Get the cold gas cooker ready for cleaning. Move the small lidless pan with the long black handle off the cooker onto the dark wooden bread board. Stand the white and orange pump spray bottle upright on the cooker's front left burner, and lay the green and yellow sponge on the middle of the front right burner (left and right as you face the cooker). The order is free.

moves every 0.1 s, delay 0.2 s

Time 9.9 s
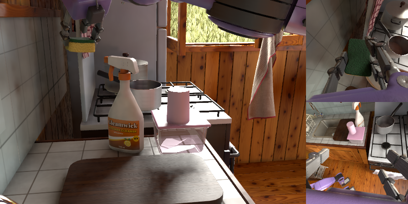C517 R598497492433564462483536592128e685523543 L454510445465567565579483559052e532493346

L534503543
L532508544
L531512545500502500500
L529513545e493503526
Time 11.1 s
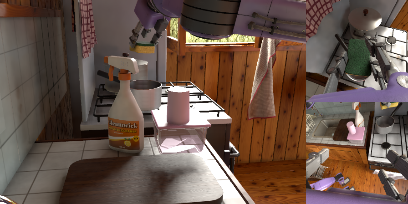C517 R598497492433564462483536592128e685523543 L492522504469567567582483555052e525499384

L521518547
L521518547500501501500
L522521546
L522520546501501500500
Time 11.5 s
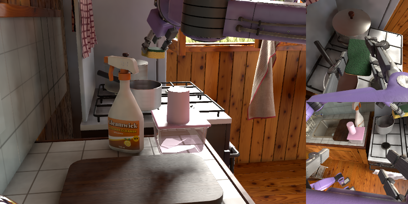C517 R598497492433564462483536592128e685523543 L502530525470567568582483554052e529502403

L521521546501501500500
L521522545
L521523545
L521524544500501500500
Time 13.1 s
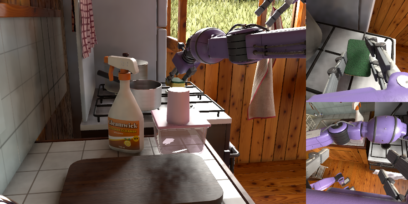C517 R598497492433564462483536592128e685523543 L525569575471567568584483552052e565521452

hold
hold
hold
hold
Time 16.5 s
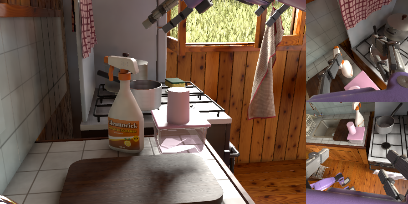C517 R598497492433564462483536592128e685523543 L501504450428559537540492591082e535484343

L480521474500497500500
L485522488499498500500
L490517498
L496510502
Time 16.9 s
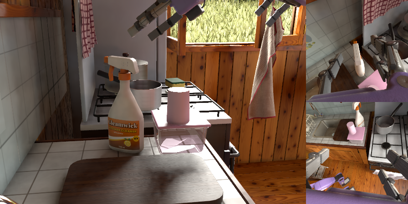C517 R598497492433564462483536592128e685523543 L492511435426559533535493593079e541485331

L499503501
hold
hold
L497507501500500500497
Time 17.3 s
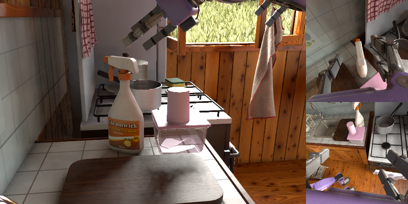C517 R598497492433564462483536592128e685523543 L490514435426559532535494593079e540486332

L494514503500500500493
L492520505e497502504
L491522505500500500488
L491523505
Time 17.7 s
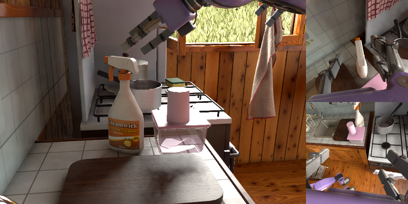C517 R598497492433564462483536592128e685523543 L488520436426559532535494594072e539487333

L491525505500500500496
L491524505
L491524505500501500495
L491523506
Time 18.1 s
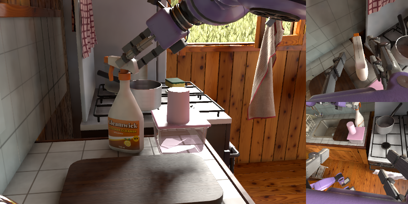C517 R598497492433564462483536592128e685523543 L483530439426559532535494594062e537490335

L491522505
L493518504
L495513502
hold
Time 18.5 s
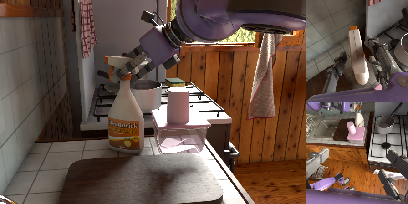C517 R598497492433564462483536592128e685523543 L480540441426559532536494593057e535494338

L500501500500500500497
L500500500500500500497
hold
L500500500500500500460
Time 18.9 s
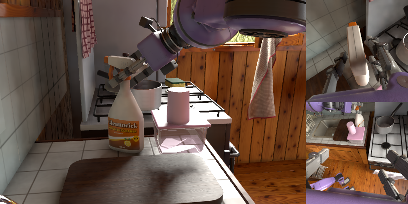C517 R598497492433564462483536592128e685523543 L479541441426559532536494593055e535494338

L500500500500500500460
L500500500500500500460
L500500500500500500470
hold
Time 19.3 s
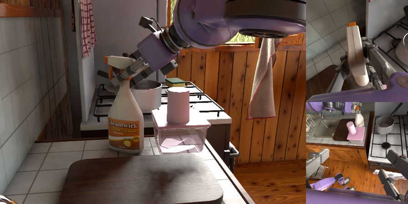C517 R598497492433564462483536592128e685523543 L479541441426559532536494593029e535494338

L500496500
L500489500
L500479500
L501471500e503489499
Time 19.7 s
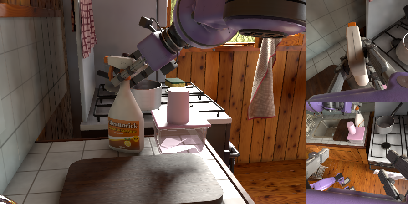C517 R598498492434564462483536592128e685523543 L479540441426559532536494593029e535494338

L502471500
L501477500
L500487500
L500494500
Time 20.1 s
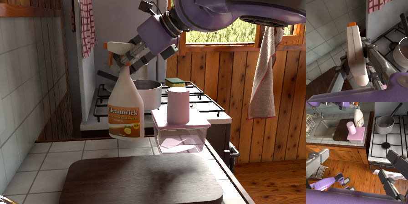C517 R598497492433564462483536592128e685523543 L479530441426559532536494593029e536491338

hold
hold
hold
L501498499
L501496499
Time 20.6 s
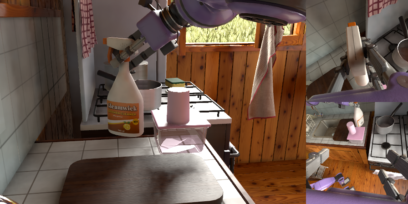C517 R598497492433564462483536592128e685523543 L479529441426559532536494593029e536490338

L501487500
L501475503
L502463511501502500500
L505457520501505501500
L514459529501507501500e494491520
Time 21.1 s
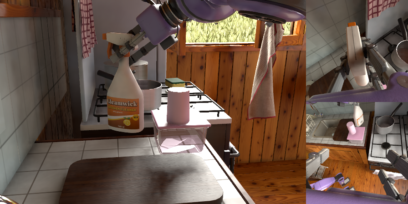C517 R598497492433564462483536592128e685523543 L479522442426560532536494593029e535489339

L526467535501507501500e493491523
L534475538501508501500e493492524
L538480538501510501500e494493524
L539483537501510501500
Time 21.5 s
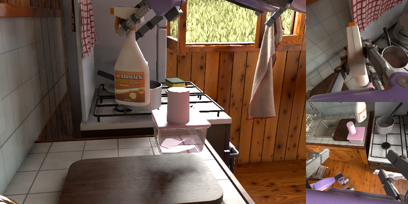C517 R598498492434564462483536592128e685523543 L487507456430559540545494589029e532485350

L540485536501510500500
L540488538501511500500
L540490539501511501500e496495529
L538495540500511501500e497495532
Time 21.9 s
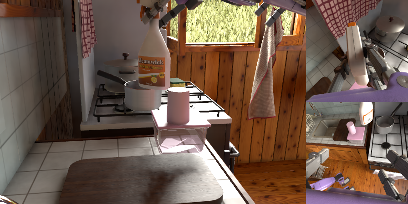C517 R598498492434564462483536592128e685523543 L504500472437559551558493581029e530483362

L536498542500511500500e498497536
L532506544500510500500e498502538
L528512544501509500500e499505537
L522520543501509500500e499511535
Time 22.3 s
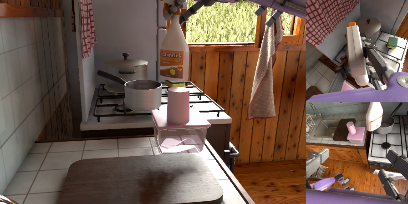C517 R598498492434564462483536592128e685523543 L520499491446559560571493570029e528482378

L517527541500508500500e499516533
L511535534500507500500e499519526
L507539525500505500500e499518518
L503534512
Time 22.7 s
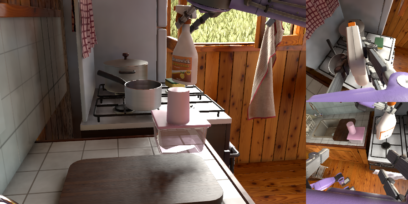C517 R598498492433564462483536592128e685523543 L529510510453558567579493561029e528489392

L501525503499501499500
L500519498
L500512498
L501506499
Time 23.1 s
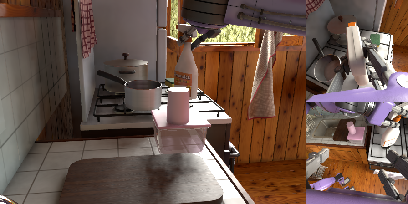C517 R598498493433564462483536592128e685523543 L530524516456558568581493558029e527496395

hold
hold
hold
L500502499500500500540
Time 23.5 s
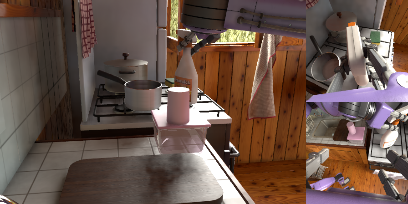C517 R598497492433564462483536592128e685523543 L530527516456558568581493558029e527496395

hold
hold
L499501500
hold
hold
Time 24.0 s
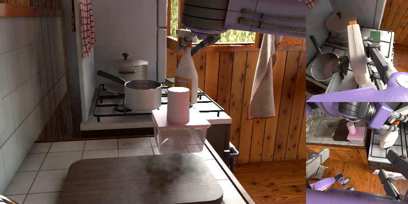C517 R598497492433564462483536592128e685523543 L530527515456558568581493558054e527497395

hold
hold
hold
L500491498
L501479497
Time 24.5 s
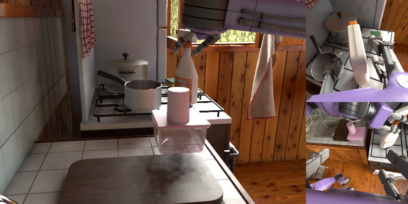C517 R598497492433564462483536592128e685523543 L530527515456558568581493558070e527497395

L502465496501500499500e503479496
L501456497501499498500e504477498
L499452506501498497500e506479508
L496456516502497496500e508481517
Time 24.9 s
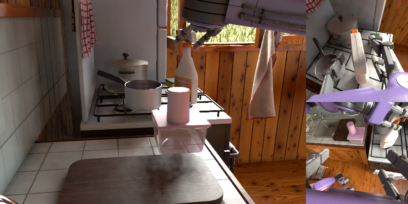C517 R598498492433564462483536592128e685523543 L530516514456558569581492558070e528489393

L485467517503497496500
L471478511504497496500
L457489501504496494500
L450497493505495493500
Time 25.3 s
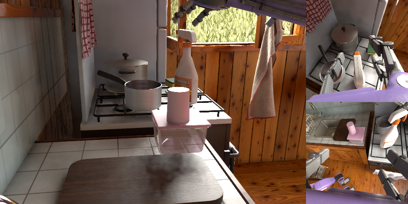C517 R598498493433564462483536592128e685523543 L526499520457558569578485561070e530484398

L448505488506495493500
L451512485506495493500
L454519482506495492500e494513477
L457524481505495492500e494516479
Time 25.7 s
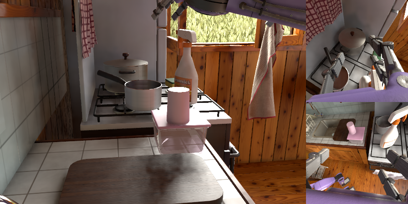C517 R598497492433564462483536592128e685523543 L504499516458558570571473565070e528490392

L459528481505495492500e495519481
L461530483505495493500
L463538484504495493500
L464537487505495493500
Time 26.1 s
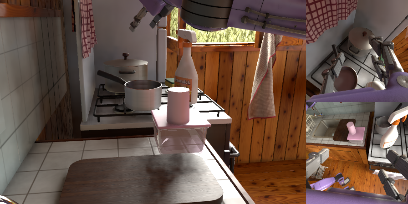C517 R598497492433564462483536592128e685523543 L485510508460557572562459567070e526497383

L465539490504495493500
L467540493504496494500
L471540498503497495500
L476538502502497497500
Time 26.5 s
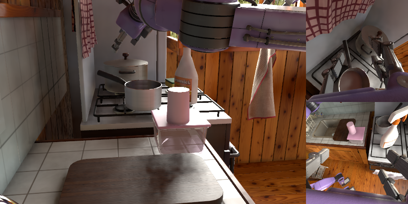C517 R598497492433564462483536592128e685523543 L469527503461557573552448568070e525507381

L487529508
L496519510
L500508507500500500500
L500502502
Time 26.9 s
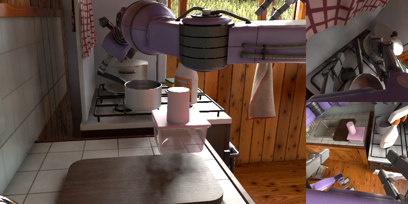C517 R598497492433564462483536592128e685523543 L461541505462557573547444568070e525514386

hold
hold
L500506505500500500495
L500513511500500500487
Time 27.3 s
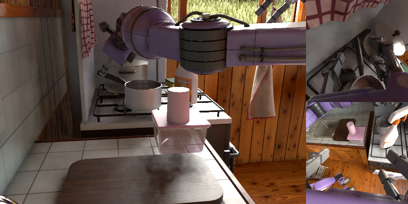C517 R598497492433564462483536592128e685523543 L461543506462557573547444568070e525514387

L501519516
L500521518500500500480
L500522518
L500521517500500500479
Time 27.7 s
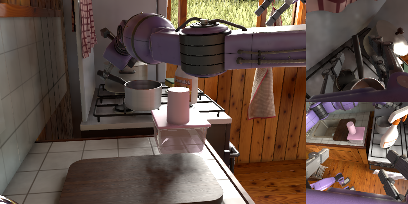C517 R598497492433564462483536592128e685523543 L461550512462557573547444568066e527518394

L500517514
L500512510
L500506505
hold
